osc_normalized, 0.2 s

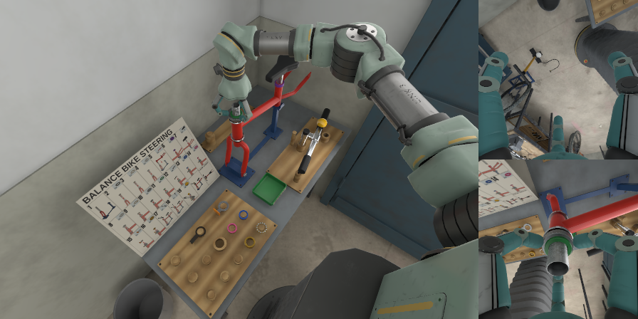R 589 -403 331, 0 0 -100, -76 -65 0, 45, tips 0 -31 133, 27 15 133, -26 15 133. L 408 349 594, 0 0 -100, 0 -100 0, 142, tips 0 82 147, 71 -41 147, -71 -41 147. Base. Camera 246 47 897, 34 -45 -82, -82 -57 -3

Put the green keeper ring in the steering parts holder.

[0.000, 0.003, -0.003, 0.000, 0.000, 0.000, 0.37, 0.000, 0.000, 0.000, -0.013, -0.007, 0.000, 0.015, -0.005, 0.001, 0.000, 0.000, 0.000, 0.000, 0.000, 0.000, -1.00, 0.000, 0.000, 0.000, 0.000, 0.000, 0.000, 0.000, 0.000, 0.000, 0.000, 0.000, 0.000]
